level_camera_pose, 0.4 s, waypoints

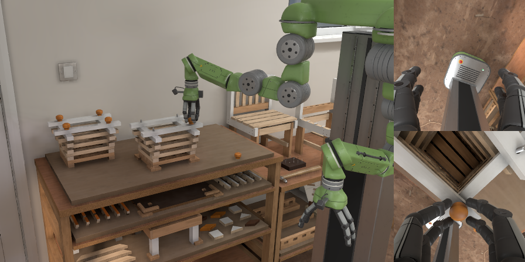R -21 541 1736, 0 100 0, 25 0 97, 22, tips 18 -19 146, 18 19 147, -18 19 147, -18 -19 146. L 401 681 1047, 0 100 0, -77 0 64, 126, tips 18 74 147, 18 -74 147, -18 -74 147, -18 74 147. Base. Camera 770, 0 33 95, 100 -1 0
R495635684500600500525500597022t500500500i500500500m500500500r500500500 L600670512500600500423500564126t500500500i500500500m500500500r500500500 B500500500

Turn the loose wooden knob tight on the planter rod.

R495635684500600500523500597022r500499500 B500499500
